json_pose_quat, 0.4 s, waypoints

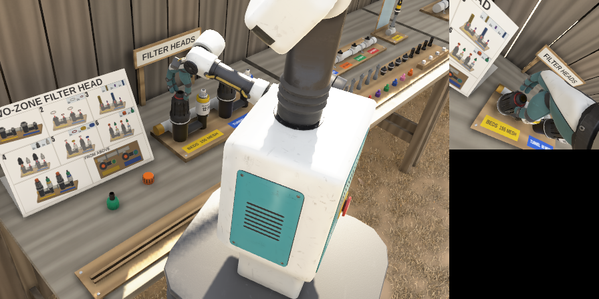R 486 -530 202, 0 0 -100, 94 -34 0, 41, tips 15 19 125, 24 75 125, 7 75 126, -10 40 64, -21 40 57. Base. Camera -120 497 987, 30 -70 -65, -89 -44 6
{"arm": {"position": [0.486, -0.530, 0.202], "rotation": [0.002, -0.818, -0.575, 0.000], "gripper": 0.041, "thumb": [0.015, 0.019, 0.125], "index": [0.024, 0.075, 0.125], "middle": [0.007, 0.075, 0.126], "ring": [-0.010, 0.040, 0.064], "little": [-0.021, 0.040, 0.057]}, "base": [0.000, 0.000, 0.000]}

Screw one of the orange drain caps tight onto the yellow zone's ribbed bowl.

{"arm": {"position": [0.484, -0.510, 0.218], "rotation": [0.002, -0.813, -0.582, -0.001], "gripper": 0.048, "thumb": [0.015, 0.016, 0.125], "index": [0.024, 0.079, 0.125], "middle": [0.007, 0.078, 0.126], "ring": [-0.010, 0.040, 0.065], "little": [-0.021, 0.039, 0.059]}}
